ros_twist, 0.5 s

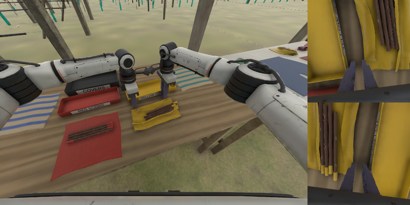R 598 -61 27, 0 0 -100, 93 36 0, 19. L 525 110 26, 0 0 -100, -93 -37 0, 19. Base. Head 0 49. Camera 148 0 469, 66 0 -75, 0 -100 0

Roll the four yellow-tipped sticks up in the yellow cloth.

right_twist: {linear: {x: -0.016, y: -0.006, z: 0.061}, angular: {x: 0.00, y: 0.00, z: -0.01}}
right_gripper: {position: 0.019}
left_twist: {linear: {x: -0.016, y: -0.007, z: 0.063}, angular: {x: 0.00, y: 0.00, z: -0.01}}
left_gripper: {position: 0.019}
cmd_vel: {linear: {x: 0.000, y: 0.000}, angular: {z: 0.000}}
head: {pan: 0.00, tilt: 0.00}
